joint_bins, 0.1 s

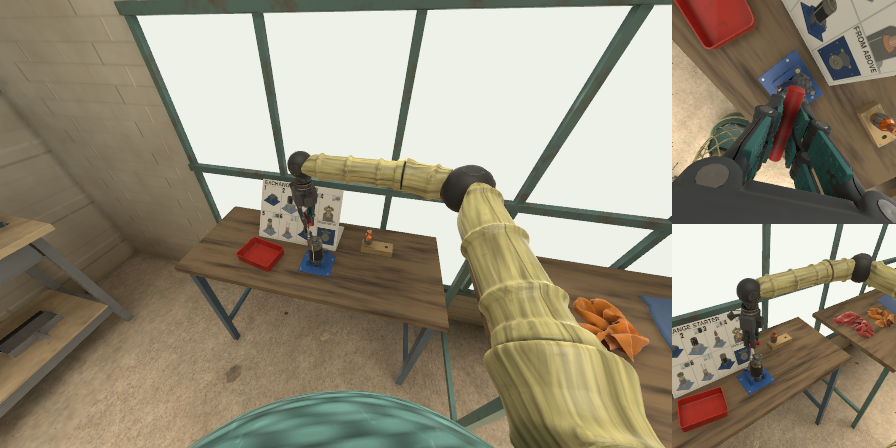R joints 93 21 84 83 -87 -86 -135, 825 34 267, 1 0 -100, 30 -95 1, 14. Torso joints 781. Camera 135 -9 819, 76 -8 -64, -10 -99 0

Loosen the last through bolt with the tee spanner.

129 128 127 128 130 128 90 0 126
